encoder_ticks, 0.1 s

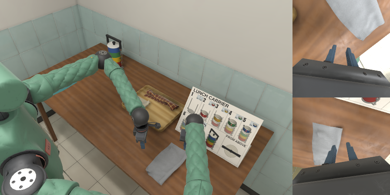R joints 85 43 -92 99 85 -84 8, 805 -191 888, 0 1 -100, 75 -66 0, 32. L joints 85 28 -95 119 80 -81 56, 600 -55 885, 3 -9 -100, -60 -80 5, 32. Torso joints 638. Base. Camera 277 -745 1931, 33 66 -68, 89 -45 -1
3017,2540,998,3180,3018,1091,2141,32,3013,2365,966,3407,2954,1128,2684,32,638,0,0,2048

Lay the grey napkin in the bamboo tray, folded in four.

3013,2545,997,3186,3018,1093,2091,32,3014,2360,959,3396,2953,1137,2650,32,639,0,0,2048
